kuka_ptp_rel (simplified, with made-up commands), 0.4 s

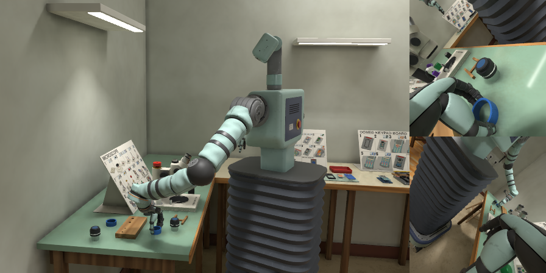R joints 3 74 -8 109 138 -98 -52, 305 -356 221, 0 0 -100, -17 99 0, 59, tips 12 -10 103, 12 88 104, 5 37 62. L joints 6 54 -23 77 119 -75 -73, 334 384 20, 0 -1 -100, -17 99 -1, 38, tips 13 -12 105, 20 -62 105, 5 -62 105. Torso joints 334. Base. Camera -495 1409 631, 50 -85 -17, -86 -51 2

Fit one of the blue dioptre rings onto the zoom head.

R: GRIP(59.5)
L: PTP_REL {A1 -0.98, A2 3.58, A3 0.96, A4 5.44, A5 1.37, A6 -0.43, A7 4.02}
L: GRIP(22.7)
